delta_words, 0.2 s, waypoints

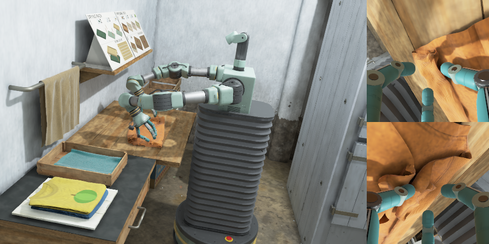R -110 741 2052, 60 80 -8, 80 -60 4, 42, tips 0 -29 146, 25 15 146, -25 15 146. L -86 747 1722, 63 77 -8, -78 63 -5, 42, tips 0 29 146, 25 -14 147, -25 -14 147. Base. Camera 1593, 4 35 94, 99 -11 0

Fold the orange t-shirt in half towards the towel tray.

R left 4 up 5 near 1 tipleft 2 open 1t500500500i501500500m500500500 L left 6 up 5 tipleft 1 close 1t500501500i500500500m500500500 B500500500
